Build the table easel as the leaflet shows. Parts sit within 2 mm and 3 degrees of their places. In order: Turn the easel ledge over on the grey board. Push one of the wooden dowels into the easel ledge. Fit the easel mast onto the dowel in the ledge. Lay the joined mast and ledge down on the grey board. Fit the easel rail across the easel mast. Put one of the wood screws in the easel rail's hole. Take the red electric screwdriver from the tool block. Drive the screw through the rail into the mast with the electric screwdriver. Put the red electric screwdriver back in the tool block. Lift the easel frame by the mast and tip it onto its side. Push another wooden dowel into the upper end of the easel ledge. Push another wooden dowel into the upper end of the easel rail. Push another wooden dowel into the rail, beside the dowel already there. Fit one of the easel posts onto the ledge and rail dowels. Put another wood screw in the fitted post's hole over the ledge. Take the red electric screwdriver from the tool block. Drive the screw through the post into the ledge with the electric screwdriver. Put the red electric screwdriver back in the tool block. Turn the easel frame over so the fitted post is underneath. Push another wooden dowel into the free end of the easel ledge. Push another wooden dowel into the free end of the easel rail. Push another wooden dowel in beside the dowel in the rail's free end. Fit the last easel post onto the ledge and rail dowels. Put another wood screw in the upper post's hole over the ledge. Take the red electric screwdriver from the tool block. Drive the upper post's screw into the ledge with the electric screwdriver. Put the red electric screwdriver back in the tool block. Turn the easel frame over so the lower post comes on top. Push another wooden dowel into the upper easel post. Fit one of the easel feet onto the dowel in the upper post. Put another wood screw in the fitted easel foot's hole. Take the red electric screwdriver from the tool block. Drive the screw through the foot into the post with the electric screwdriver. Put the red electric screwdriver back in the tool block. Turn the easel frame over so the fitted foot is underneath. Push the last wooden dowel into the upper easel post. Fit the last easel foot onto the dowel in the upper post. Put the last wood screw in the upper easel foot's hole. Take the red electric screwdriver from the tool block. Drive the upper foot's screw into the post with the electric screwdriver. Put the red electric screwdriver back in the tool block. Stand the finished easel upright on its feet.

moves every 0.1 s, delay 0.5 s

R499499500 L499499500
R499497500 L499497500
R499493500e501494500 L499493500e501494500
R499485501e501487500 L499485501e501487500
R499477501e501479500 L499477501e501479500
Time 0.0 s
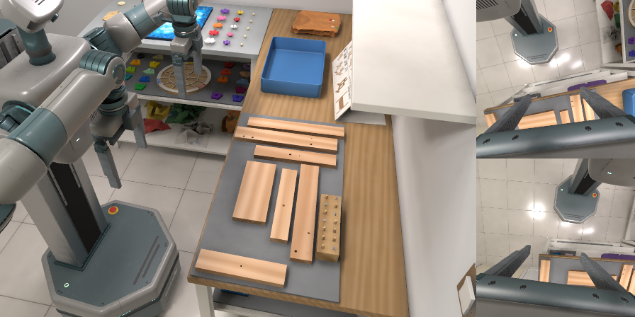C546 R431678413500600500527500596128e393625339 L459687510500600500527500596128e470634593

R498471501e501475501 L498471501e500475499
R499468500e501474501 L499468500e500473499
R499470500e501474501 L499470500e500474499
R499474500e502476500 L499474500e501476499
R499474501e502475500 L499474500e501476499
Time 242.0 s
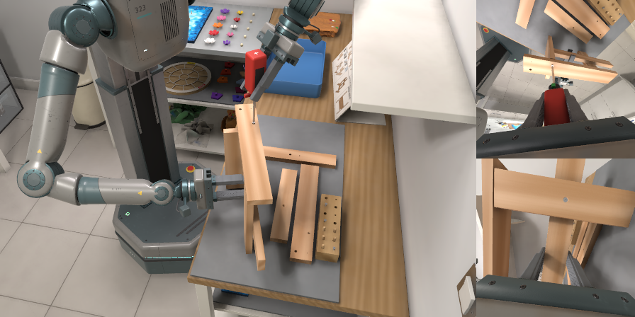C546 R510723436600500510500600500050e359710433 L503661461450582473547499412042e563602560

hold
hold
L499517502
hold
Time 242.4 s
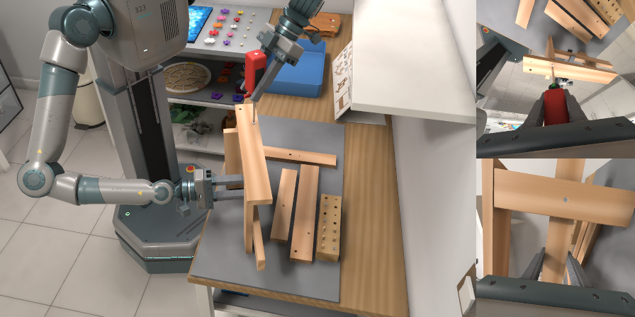C546 R510723436600500510500600500050e359710433 L503661461450582473547499412042e563602560

hold
L498517502
hold
L498517502
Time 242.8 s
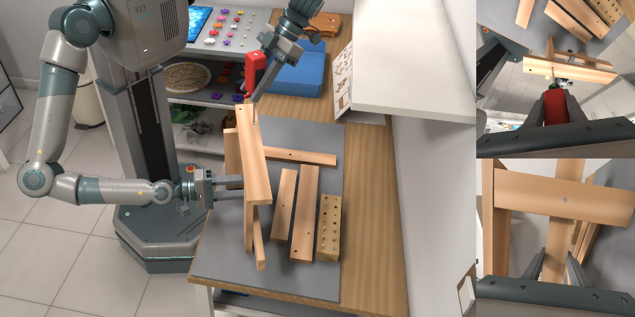C546 R510723436600500510500600500050e359710433 L503661461450582473547499412042e563603560

hold
L499517502
hold
L499517502
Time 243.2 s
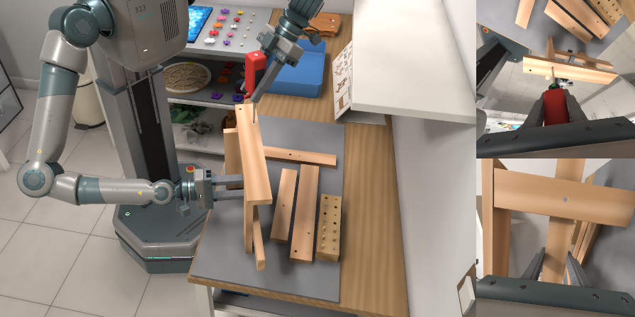C546 R510723436600500510500600500050e359710433 L503662461450582473547499412042e563603560

hold
L498517502
hold
L498517502
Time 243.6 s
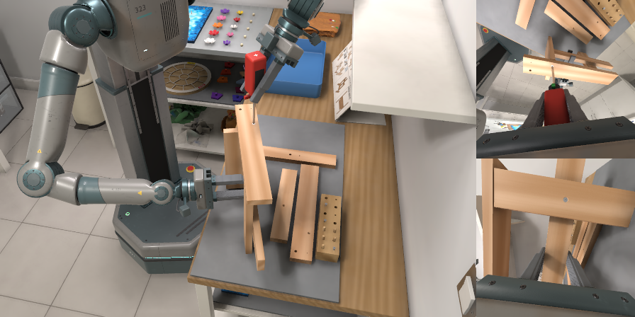C546 R510723436600500509500600500050e359710433 L503662461450582473547499412042e563603560

hold
L499517502
hold
L499517502
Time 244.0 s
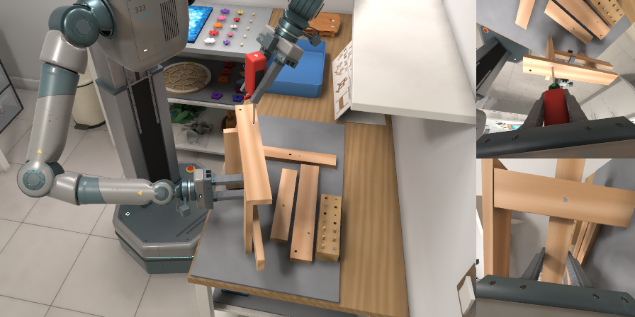C546 R510723436600500509500600500050e359711433 L503662461450582473547500412042e563603560

hold
hold
L498518501
hold
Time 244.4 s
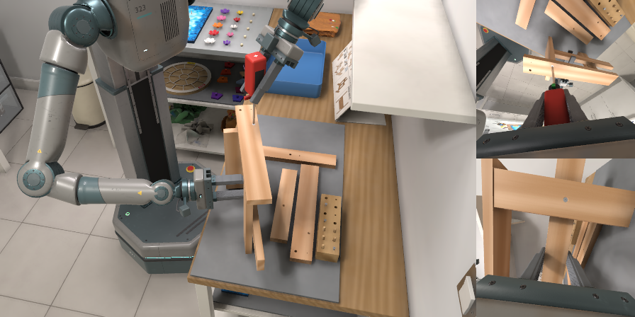C546 R510723436600500509500600500050e359710433 L503663461450582473547500412042e563603560

hold
L499517501
hold
hold
L499495501500502500500
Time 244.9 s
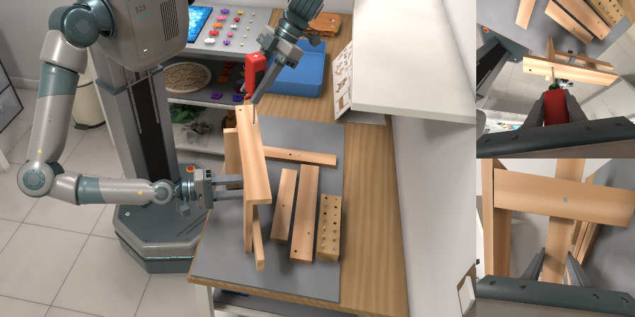C546 R510723436600500510500600500050e359710433 L503663461450582473547500412042e563603560

L501475504500500500500
L508463517500498500500
L517459534500496501500
L525476551499495501500
L529492559500494502500
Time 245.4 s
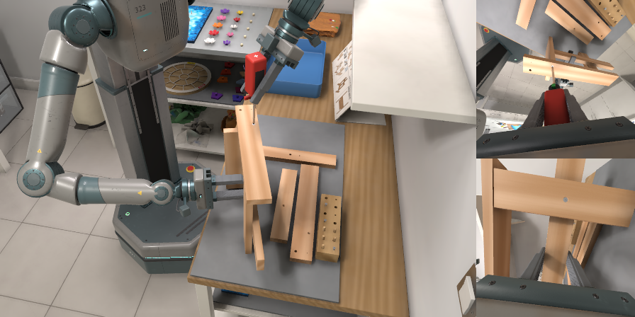C546 R510723436600500510500600500050e359710433 L503663461450582473547500412042e563603560

L530504562500493502500
L529510562501492502500
L528513562501491502500
L527514562501491502500
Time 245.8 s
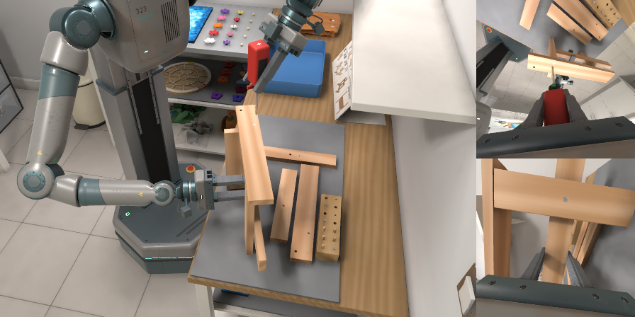C546 R510723436599500510500600500050e359710433 L507653467450582472549500413042e564598571

L526515562501491503500
L526516562501490503500
L526518561502489502500
L526518561502488502500e484526568
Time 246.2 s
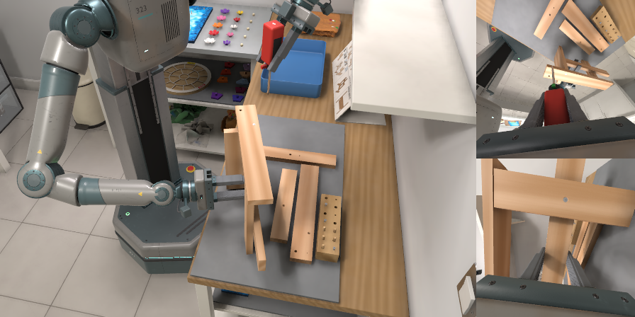C546 R510723436599500510500600500050e359710433 L517654488451581467557501418042e568603596

L525518560502488502500e479526568
L525518560502487502500e474527568
L525518560502487502500
L526518560502486502500
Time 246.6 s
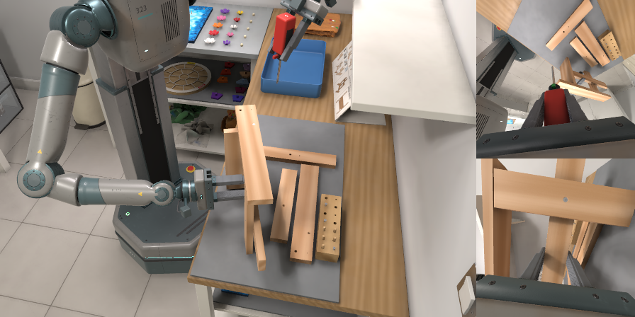C546 R510723436599500510500600500050e359710433 L526660509453579462566503425042e566612622

L526518560502485502500
L527519560502484502500
L527518560503483502500
L528518559503483502500
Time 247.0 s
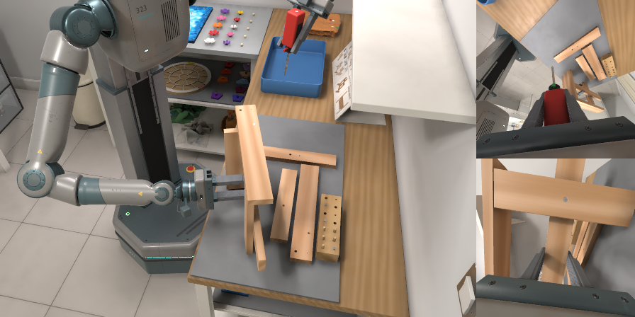C546 R510723436599500510500600500050e359710432 L535666530457579456577506436042e557622647

L529518559503482502500
L530518559503481502500e457526534
L531518559504480502500e459525529
L532517559504479501500e460523525
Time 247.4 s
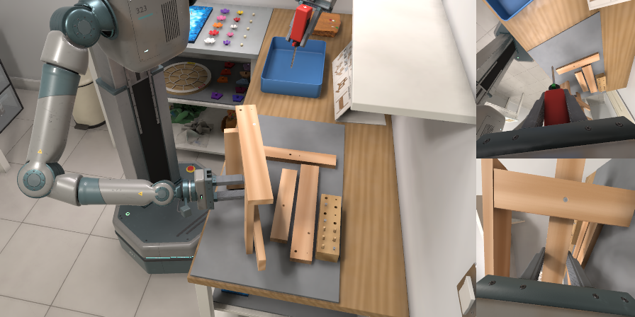C546 R510723436599500510500600500050e359710432 L544673550463578450587510451042e542634667

L533517559504479501500e462519522
L534516559504478500500e466514518
L535516558505477500500e468512516
L536516557505477500500e473507513
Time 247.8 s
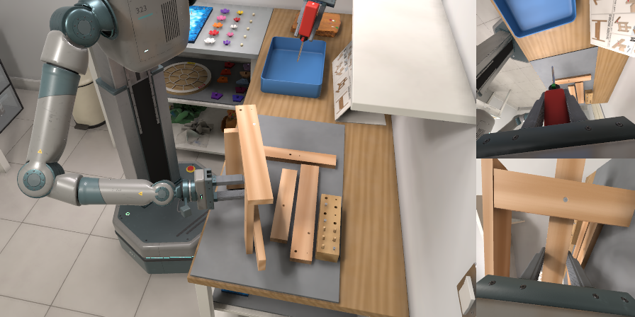C546 R510723436599500510500600500050e359710432 L554680571472579445595514472042e526644680

L538514556505477499500e477506510
L539514555505477499500e481504508
L540513554505476498500e485503506
L541512553504476498500e488501505
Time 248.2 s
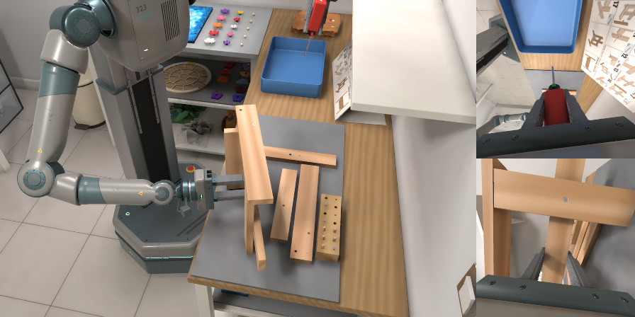C546 R510723436599500510500600500050e359710432 L565686591485581443599516497042e513650687

L542511552504476497500e491499504
L543510552504476497500e495500502
L544510551504476497500e498499501
L545509550504476496500e503499499
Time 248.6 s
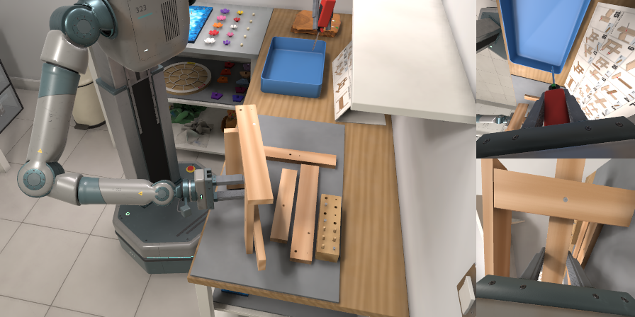C546 R510723436599500510500600500050e359710432 L578692611500584445596516525042e505652690

L547508549504477496500e506497498
L550507549503477495500e509496497
L553507549503477495500e514495495
L555506548503477495500e520495492
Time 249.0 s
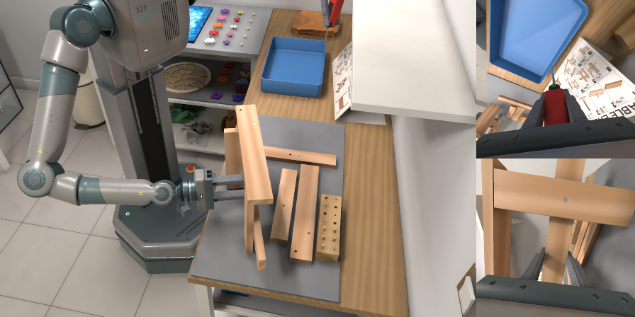C546 R510723436599500510500600500050e359710432 L592697629517586451585513551042e502652691

L557505546503477494500e525494490
L558503544502478494500e527492488
L557503540501480494500e532493485
L555502536501482494500
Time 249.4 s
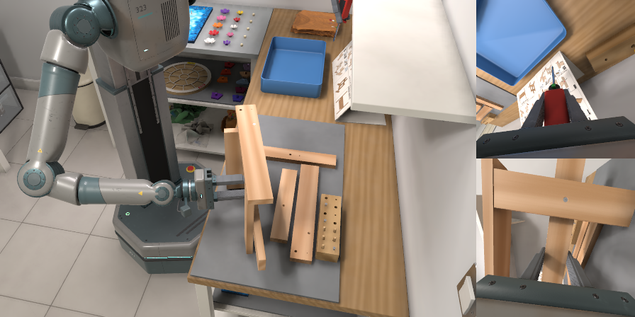C546 R510723436599500510500600500050e359710432 L608701647532586461568508573042e505652690

L546504528501486495500
L535506519501490496500
L520504510
L509500504501497498500
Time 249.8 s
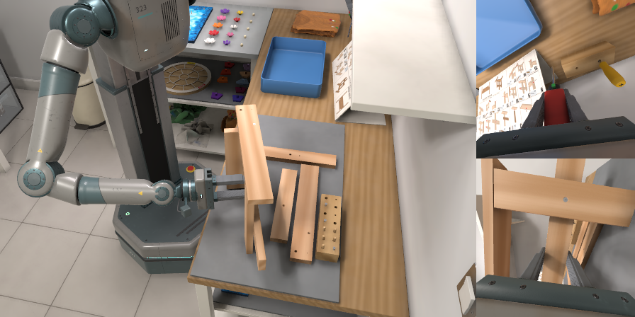C546 R510723436599500510500600500050e359710432 L627704663545585473547503588042e513650687

L502497501501499499500
hold
L500496499
hold
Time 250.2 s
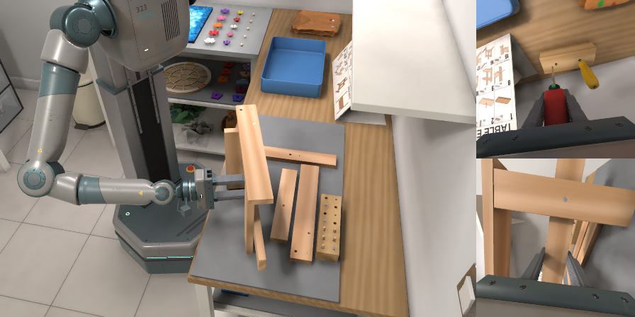C546 R510723436599500510500600500050e359710432 L642708672552583481533501594042e522647682

L499497499
hold
hold
hold
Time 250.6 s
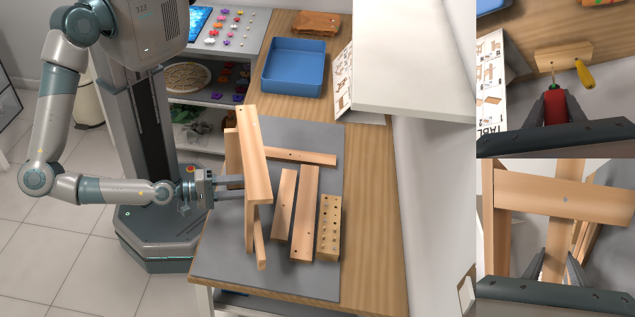C546 R510723436599500510500600500050e359710433 L643708673553583482531500595042e522647682

hold
L497496499
hold
hold
hold
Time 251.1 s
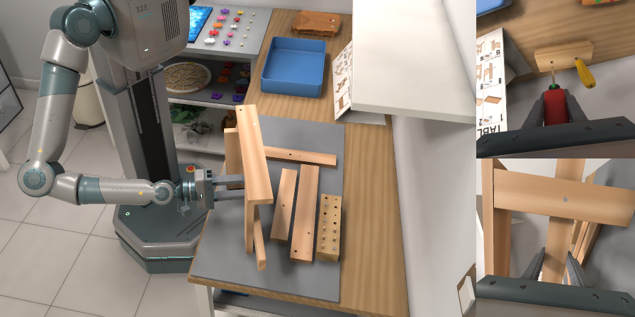C546 R510723436599500510500600500050e359710433 L644708673553583482531500595042e523647682

hold
L498509500
L498520500
L497529501e505507497
L498531501
L498530501500500500500
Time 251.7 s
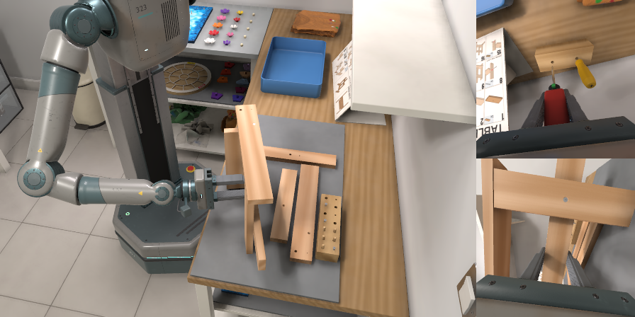C546 R510723436599500510500600500050e359710433 L643707673553583482531500595042e522647682

L498530500
L498525500
L498520500
L498511500
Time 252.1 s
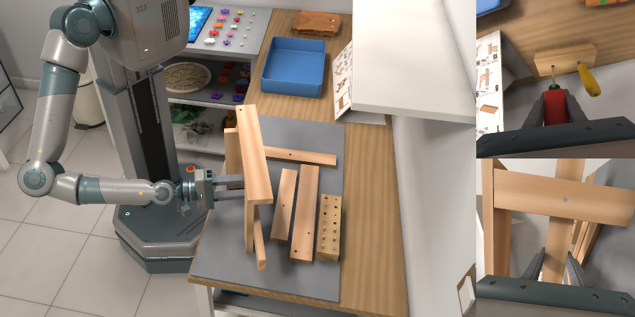C546 R510723436599500510500600500050e359710433 L643716673553583482531500595042e523648681

hold
hold
hold
L498498500500500500524
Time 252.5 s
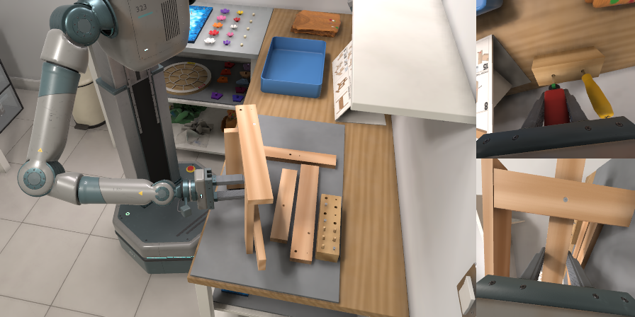C546 R510723436599500510500600500050e359710433 L643727673553583482531500595042e525649680

L497497500
hold
L496496501
L493490501
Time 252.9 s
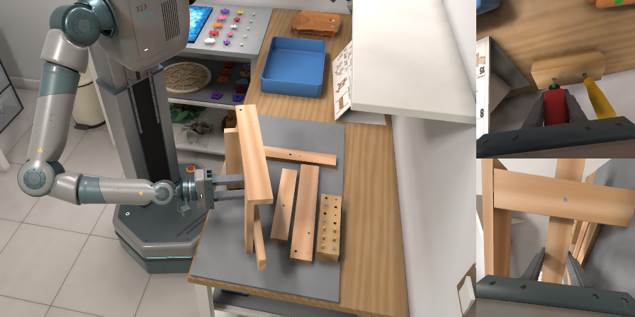C546 R510723436599500510500600500050e359710433 L643728673553583482531500595042e525649679

L487481503e486504510
L479469506
L473459509
L470453510
